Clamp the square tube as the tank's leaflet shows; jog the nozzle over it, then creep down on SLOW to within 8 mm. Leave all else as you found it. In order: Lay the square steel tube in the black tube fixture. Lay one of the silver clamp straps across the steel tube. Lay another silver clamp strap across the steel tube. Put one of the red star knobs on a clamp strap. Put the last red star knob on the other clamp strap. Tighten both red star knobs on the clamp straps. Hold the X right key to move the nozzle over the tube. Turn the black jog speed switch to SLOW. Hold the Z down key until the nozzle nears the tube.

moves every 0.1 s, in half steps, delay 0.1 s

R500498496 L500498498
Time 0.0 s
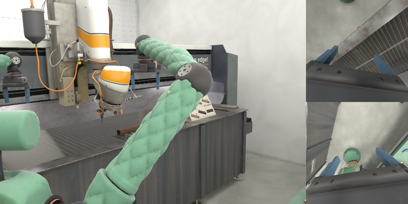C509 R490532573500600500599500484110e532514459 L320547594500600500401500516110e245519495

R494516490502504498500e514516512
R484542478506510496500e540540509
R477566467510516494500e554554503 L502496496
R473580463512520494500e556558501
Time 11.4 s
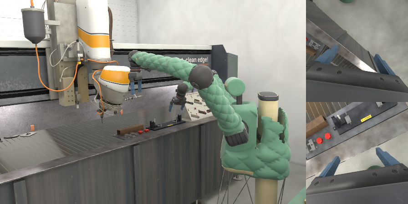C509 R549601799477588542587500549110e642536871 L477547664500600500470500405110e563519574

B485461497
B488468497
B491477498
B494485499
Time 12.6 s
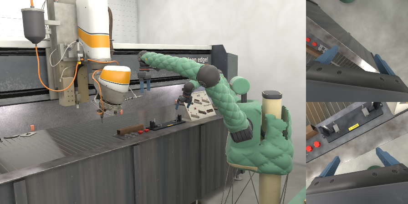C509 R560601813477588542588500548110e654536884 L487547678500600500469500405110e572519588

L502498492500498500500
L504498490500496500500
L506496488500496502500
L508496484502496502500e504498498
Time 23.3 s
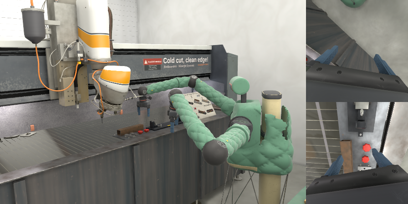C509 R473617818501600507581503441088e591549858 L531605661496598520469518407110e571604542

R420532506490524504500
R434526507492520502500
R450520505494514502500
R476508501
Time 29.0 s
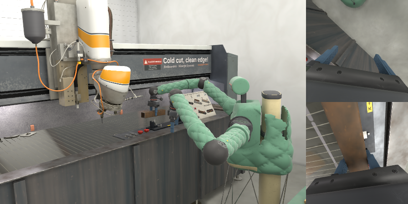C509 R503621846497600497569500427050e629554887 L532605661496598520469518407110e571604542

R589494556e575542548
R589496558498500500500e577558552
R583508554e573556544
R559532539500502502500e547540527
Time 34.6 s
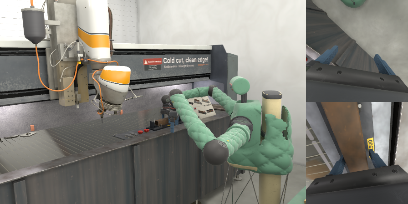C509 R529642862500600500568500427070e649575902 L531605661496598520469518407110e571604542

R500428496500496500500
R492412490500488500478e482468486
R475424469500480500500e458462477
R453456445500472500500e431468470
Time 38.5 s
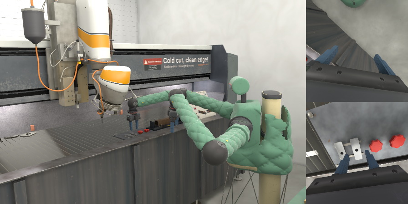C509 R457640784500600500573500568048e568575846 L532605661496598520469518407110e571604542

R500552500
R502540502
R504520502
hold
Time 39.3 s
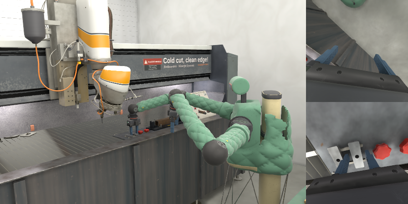C509 R457649784500600500573500568048e567579847 L531605661496598520469518407110e571604542

hold
R502498500500500500472
hold
hold
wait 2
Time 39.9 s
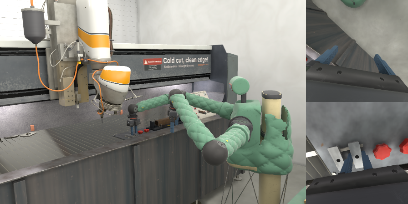C509 R457649784500600500573500568027e567580847 L531605661496598520469518407110e571604542

hold
R504470502
R504440502e496478484
R502414502500502502500
R506404502500506500500
R518404516500514500500
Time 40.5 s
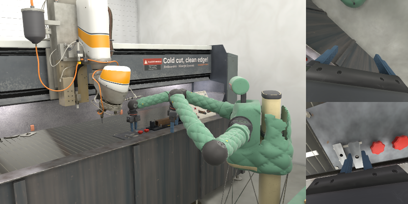C509 R457636784499600500574500567027e569572846 L531605661496598520469518407110e571604542

R533418533500522500500
R553450555500526500500e539474537
R566480569500528500500e551484555
R572494576498530500500e555496563
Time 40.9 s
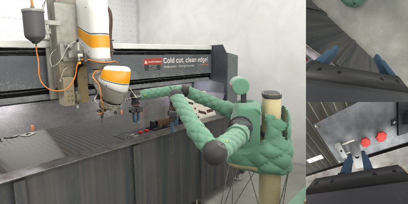C509 R466622793499600501584500554027e580564856 L531605661496598520469518407110e571604543

R574496576498532498500e559498561
R576498576500534498500
R574496574500534500500
R574498576500536500500
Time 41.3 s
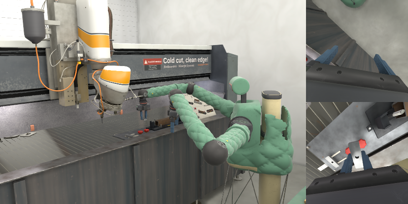C509 R481622809499600500595501531027e596563871 L531605661496598520469518407110e571604542

R574498578500536498500e565500549
R572496576500536498500e565500545
R570496572500536500500e565506543
R570498572500536500500e565508541
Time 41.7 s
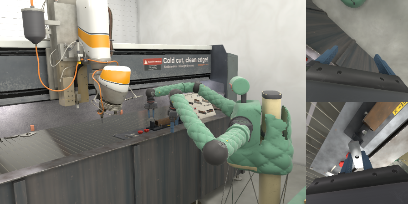C509 R497622826499600500600501504027e613563883 L532605661496598520469518407110e571604542

R572498574500536500500e569510542
R572496576500536500500e569510538
R570498574500536498500
R572498574500536498500
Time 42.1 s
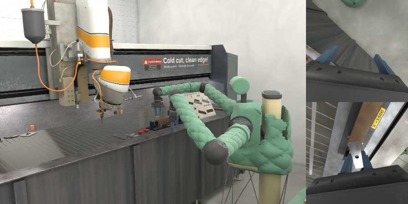C509 R512622842499600500597501477027e631565893 L532605661496598520469518407110e571604542

R574498576500536500500
R574496576500534500500e575520530
R576498578500534500500e577520526
R572496576500530500500e574526524
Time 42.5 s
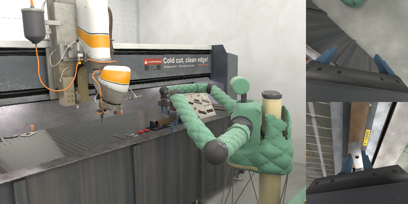C509 R528622859499600500587501451027e651570900 L532605661496598520469518407110e571604542

R572498576500530498500e572532522
R574498576500528498500e572534520
R574498576500526500500e570534516
R568496570500520500500
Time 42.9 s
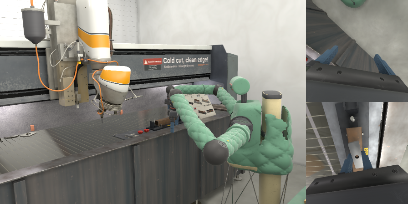C509 R544622875500600500574500433027e669577905 L532605661496598520469518407110e571604542

R563502561500514500500
R545510545
R529518529
R514518512
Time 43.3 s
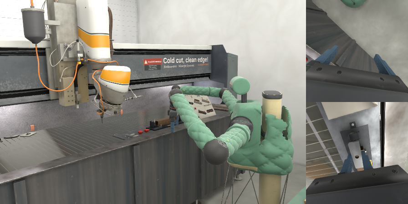C509 R555624888499600500568500427027e680585907 L532605661496598520469518407110e571604542

R504510502
R502502498
R502500498
hold
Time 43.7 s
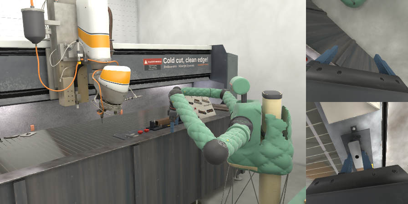C509 R557627889499600500568500427027e681586907 L531605661496598520469518407110e571604542

hold
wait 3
R500496496
hold
hold
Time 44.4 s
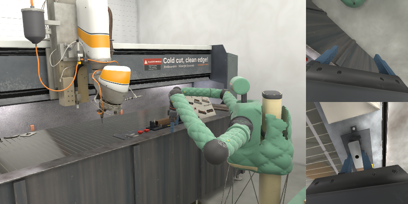C509 R556627888499600500568500427027e681586907 L532605661496598520469518407110e571604542

R502496498
hold
R502496498
R504498498500502498500
R504500496
R502504496
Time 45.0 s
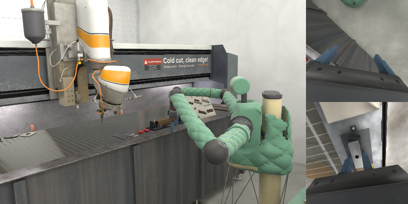C509 R557627888500600500568500427027e681586907 L532605661496598520469518407110e571604542

R502506498
R502508500
R502508500
R502508498
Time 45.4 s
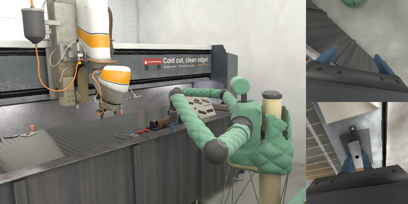C509 R557629888500600500568500426027e681587908 L532605661496598520469518407110e571604542

R502508498e492490498
R502508498e492490498
R502506498e492496500
R502508498e492504502
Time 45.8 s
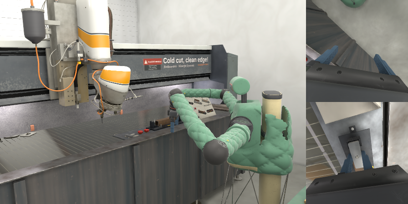C509 R557631888500600500568500426027e681586907 L532605661496598520469518407110e571604542

R502508500e492504502
R502506500e490500500
R502504498
R502502498
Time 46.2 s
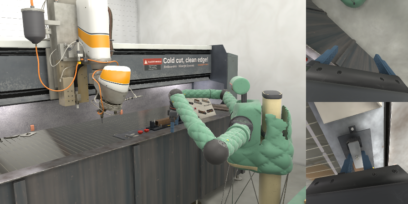C509 R557633888500600500568500426027e681587908 L532605661496598520469518407110e571604542

hold
hold
R502498500500500500500
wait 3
R502496498
hold
hold
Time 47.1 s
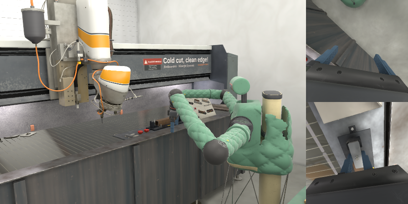C509 R557633888500600500568500426027e681587908 L532605661496598520469518407110e571604542

hold
R502496500500500500521
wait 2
R502498498
R502492498
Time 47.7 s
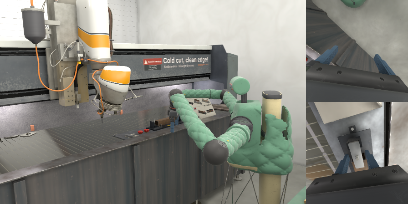C509 R557633888500600500568500426048e681587908 L532605661496598520469518407110e571604542

R500468496
R492446488
R467450463
R443468441500496500500e428450488
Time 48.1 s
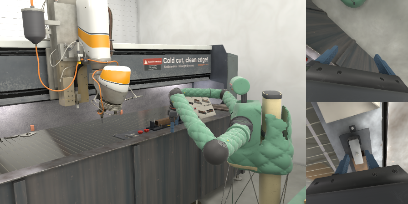C509 R555626886500600500568500426048e677583907 L532605661496598520469518407110e571604542

R434486431500486500500e414448484
R430492424500480500500e408456482
R432496424500476500500e406464480
R432498426500472500500e407466476
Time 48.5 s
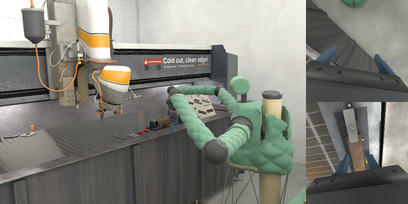C509 R540624871501600500576499434048e659574903 L531605661496598520469518407110e571604542

R432498426500470502500e407466472
R432498426500470502500
R430496426500468502500
R428498426498466500500
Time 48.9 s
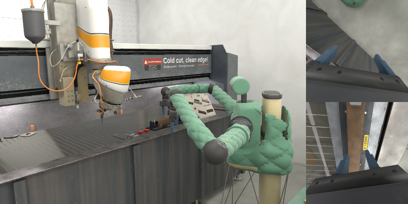C509 R524624854501600501588500453048e640567897 L532605661496598520469518407110e571604542

R430498426498464500500e403484460
R432498428500464502500e409484458
R434496431500464502500e409490456
R434498429500464502500e409496454
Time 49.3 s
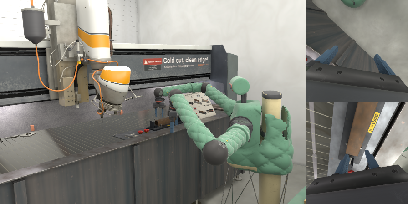C509 R508624838501600500598499479048e621564888 L531605661496598520469518407110e571604542

R435498433500466502500e413500452
R435498435500466500500e413504450
R435498433500466500500e413506446
R434498431498464502500e413508442
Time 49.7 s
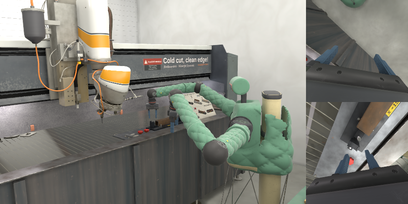C509 R493624823501600501600499506048e604563878 L531605661496598520469518407110e571604542

R434496429498464502500e415510438
R434498431500466500500e415512434
R432498426500464502500e412516428
R432498428500466502500e418518426
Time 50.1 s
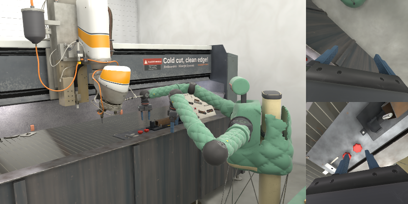C509 R477624807501600500595499532048e588564864 L531605661496598520469518407110e571604542

R432498428500468502500e418520420
R434500431500470502500e422522418
R434514429500472500500e422530414
R437528435500474500500e426538416
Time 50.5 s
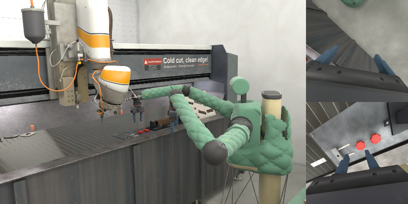C509 R462625790501600500584499555048e572567848 L531605661496598520469518407110e571604542

R443542441500476502500e432544422
R451546449500482502500e443546431
R461542459500490502500e451542439
R473530471500496502500
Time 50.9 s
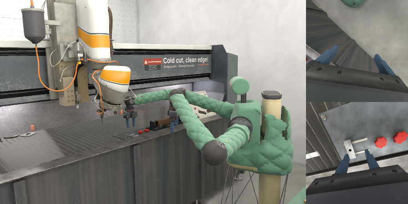C509 R449634778501600500574499567048e561574835 L531605661496598520469518407110e571604543

R488514486
hold
hold
R502498502
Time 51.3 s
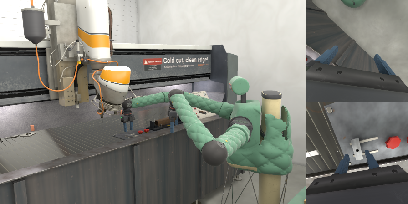C509 R447637775501600500573499568048e560576833 L531605661496598520469518407110e571604543

R502504502
R502528500
R504550500498500502500
R504552500
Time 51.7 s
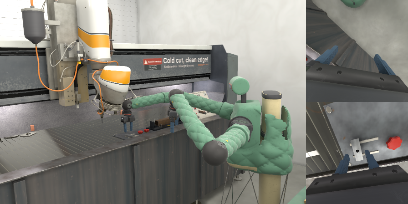C509 R446642774500600500573500568048e559579834 L532605661496598520469518407110e571604542

R504536502
R504518500
R504502500
R504496500500500500460
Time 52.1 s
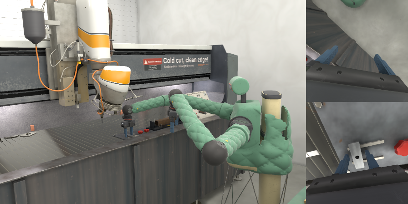C509 R447649775500600499573501568048e559582835 L531605661496598520469518407110e571604542

R502496500500500500460
R502496500500500500460
R502498502500500500463
hold
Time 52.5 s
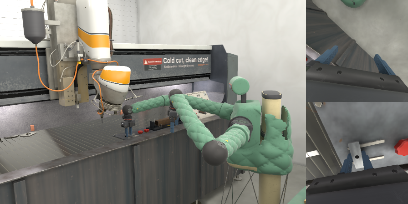C509 R447649774500600500573500568027e559582834 L531605661496598520469518407110e571604543

hold
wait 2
R504470500
R504442500500502500500
R504418500500512500500e499468476
